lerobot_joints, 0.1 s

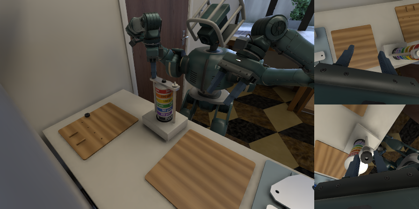R joints 149 38 -115 98 -44 100 113, 375 -177 289, 0 0 -100, -86 -51 0, 36. L joints 118 42 -76 95 -78 87 23, 492 128 322, 47 -34 -81, -59 -81 0, 63. Torso joints 243. Base. Camera 914 168 573, -69 -43 -59, -50 86 -4
{"right_j1.pos": 149.0, "right_j2.pos": 37.8, "right_j3.pos": -114.9, "right_j4.pos": 97.6, "right_j5.pos": -44.2, "right_j6.pos": 99.6, "right_j7.pos": 112.8, "right_grip.pos": 33, "left_j1.pos": 118.0, "left_j2.pos": 41.9, "left_j3.pos": -75.7, "left_j4.pos": 95.3, "left_j5.pos": -78.3, "left_j6.pos": 86.9, "left_j7.pos": 23.4, "left_grip.pos": 58, "t1.pos": 242.7, "forward.pos": 0.0, "left.pos": 0.0, "turn_left.pos": 0.0}

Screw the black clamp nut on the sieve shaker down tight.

{"right_j1.pos": 144.4, "right_j2.pos": 39.3, "right_j3.pos": -108.6, "right_j4.pos": 97.7, "right_j5.pos": -47.1, "right_j6.pos": 102.4, "right_j7.pos": 89.5, "right_grip.pos": 33, "left_j1.pos": 118.0, "left_j2.pos": 41.9, "left_j3.pos": -75.7, "left_j4.pos": 95.3, "left_j5.pos": -78.3, "left_j6.pos": 86.9, "left_j7.pos": 23.4, "left_grip.pos": 58, "t1.pos": 242.8, "forward.pos": 0.0, "left.pos": 0.0, "turn_left.pos": 0.0}
